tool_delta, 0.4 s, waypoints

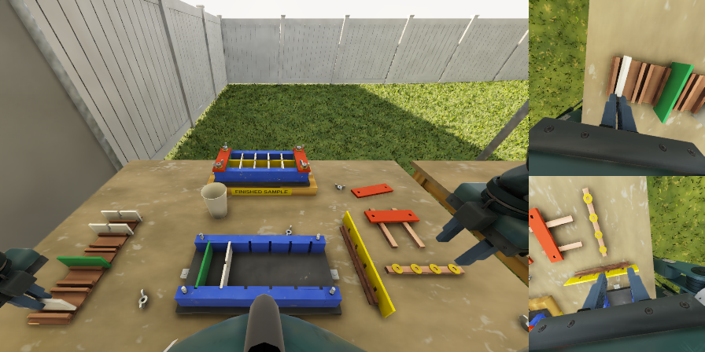R 367 318 182, 0 100 1, 0 1 -100, 36. L -492 453 136, 0 100 0, 4 0 100, 5. Base. Head 0 38. Camera 534, 0 62 79, 100 0 0

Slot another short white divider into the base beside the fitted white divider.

R500500500 L362529444500499555495 B500500500
